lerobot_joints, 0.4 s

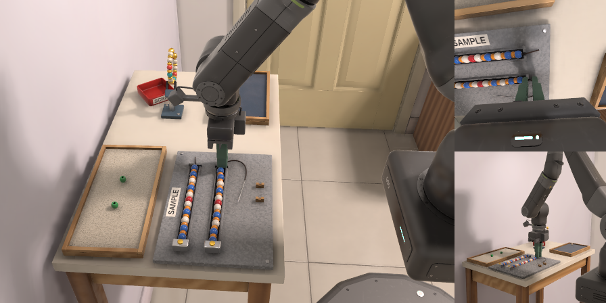R joints 5 47 97 0 36 -6, 503 -106 20, 0 0 -100, 0 -100 0, 9. Torso joints 484. Base. Camera 443 575 637, 6 -75 -66, -100 -7 0
{"j1.pos": 5.4, "j2.pos": 46.8, "j3.pos": 97.3, "j4.pos": 0.5, "j5.pos": 35.8, "j6.pos": -5.9, "grip.pos": 8, "t1.pos": 484.4, "forward.pos": 0.0, "left.pos": 0.0, "turn_left.pos": 0.0}

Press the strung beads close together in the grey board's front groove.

{"j1.pos": 7.2, "j2.pos": 39.3, "j3.pos": 97.1, "j4.pos": 0.1, "j5.pos": 43.4, "j6.pos": -7.8, "grip.pos": 44, "t1.pos": 484.5, "forward.pos": 0.0, "left.pos": 0.0, "turn_left.pos": 0.0}
